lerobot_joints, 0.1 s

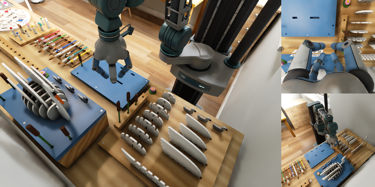R joints 47 -37 6 96 2 78 -57, 517 -187 1067, 0 -1 -100, 71 70 -1, 31, tips 0 -25 158, 24 0 158, 0 25 158, -25 0 157. Torso joints 583. Base. Camera 802 110 1491, -52 -31 -80, -59 81 7
{"j1.pos": 47.0, "j2.pos": -37.1, "j3.pos": 5.9, "j4.pos": 95.9, "j5.pos": 2.4, "j6.pos": 78.3, "j7.pos": -57.1, "grip.pos": 19, "thumb_x.pos": 0.0, "thumb_y.pos": -24.8, "thumb_z.pos": 157.6, "index_x.pos": 24.5, "index_y.pos": 0.0, "index_z.pos": 157.7, "middle_x.pos": 0.0, "middle_y.pos": 24.7, "middle_z.pos": 157.8, "ring_x.pos": -24.7, "ring_y.pos": 0.0, "ring_z.pos": 157.4, "t1.pos": 583.3, "forward.pos": 0.0, "left.pos": 0.0, "turn_left.pos": 0.0}

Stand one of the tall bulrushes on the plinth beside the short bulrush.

{"j1.pos": 41.7, "j2.pos": -38.1, "j3.pos": 5.2, "j4.pos": 95.4, "j5.pos": 1.0, "j6.pos": 79.7, "j7.pos": -49.4, "grip.pos": 19, "thumb_x.pos": 0.0, "thumb_y.pos": -24.8, "thumb_z.pos": 157.6, "index_x.pos": 24.4, "index_y.pos": 0.0, "index_z.pos": 157.8, "middle_x.pos": 0.0, "middle_y.pos": 24.6, "middle_z.pos": 157.8, "ring_x.pos": -24.6, "ring_y.pos": 0.0, "ring_z.pos": 157.5, "t1.pos": 583.3, "forward.pos": 0.0, "left.pos": 0.0, "turn_left.pos": 0.0}
